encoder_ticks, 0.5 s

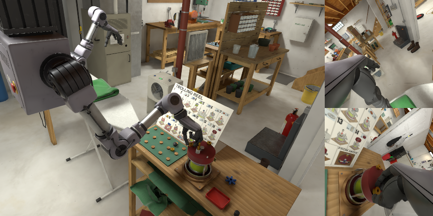R joints 17 6 99 -36 -98 32, 479 -420 160, -22 -24 -95, 64 -76 5, 19, tips 16 30 124, 22 65 124, 5 63 125, -11 40 61, -27 38 55. L joints 53 27 97 28 -112 3, 593 425 416, 0 0 -100, -100 0 0, 96, tips 15 12 123, 26 -105 124, 5 -106 125, -16 -106 122, -40 -102 103. Torso joints 804. Base. Camera -188 -869 805, 61 61 -51, 73 -68 7
2242,2112,3172,1643,937,2414,19,16,30,124,22,65,124,5,63,125,-11,40,61,-27,38,55,2650,2357,3149,2369,775,2086,96,15,12,123,26,-105,124,5,-106,125,-16,-106,122,-40,-102,103,804,0,0,2048

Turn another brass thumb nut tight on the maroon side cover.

2010,2452,3419,2288,1242,1997,19,15,30,123,22,64,124,5,64,125,-11,40,61,-27,38,55,2650,2356,3148,2369,775,2086,96,15,12,123,26,-105,124,5,-106,125,-16,-106,122,-40,-102,103,804,0,0,2048
